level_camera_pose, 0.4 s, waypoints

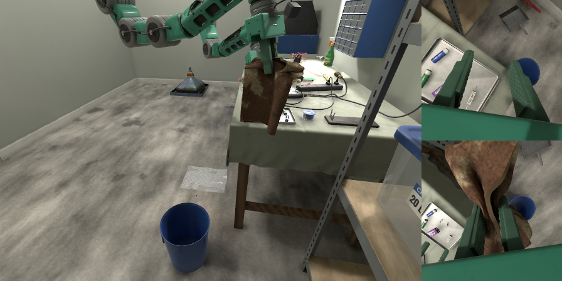R 163 137 563, 22 96 -19, -66 0 -75, 19. L 211 242 793, 13 79 -60, -98 -1 -22, 50. Base. Camera 1118, -1 52 85, 100 1 0
R541534391522596481434500425019 L553561448513579440402499478050 B500500500

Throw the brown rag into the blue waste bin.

R541534391522596481434500425010 L553561449513579440402499478050 B519485498
